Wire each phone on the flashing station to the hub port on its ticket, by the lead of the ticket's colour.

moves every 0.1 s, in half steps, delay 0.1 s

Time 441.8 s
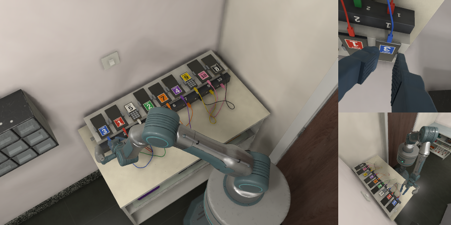C561 R412856404456572553416488446024e482723361

hold
hold
hold
hold
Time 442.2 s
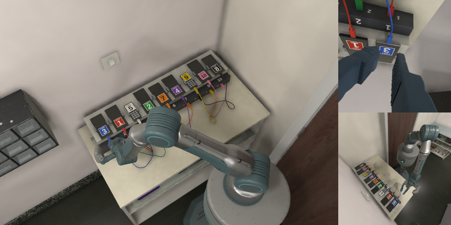C561 R413855403457574552416489447024e484722360

hold
hold
hold
hold
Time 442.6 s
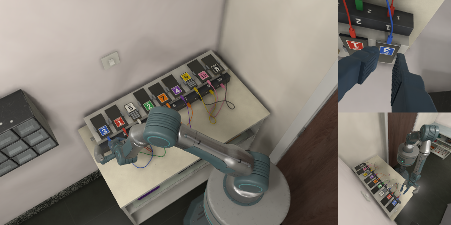C561 R413855403457574552416489447024e484722360

hold
hold
hold
hold
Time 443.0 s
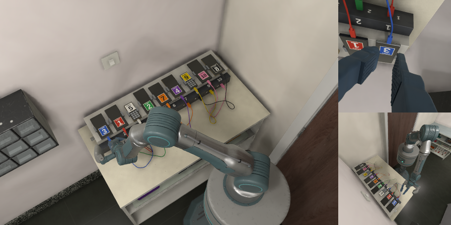C561 R413855403457574552416489447024e484722360

done
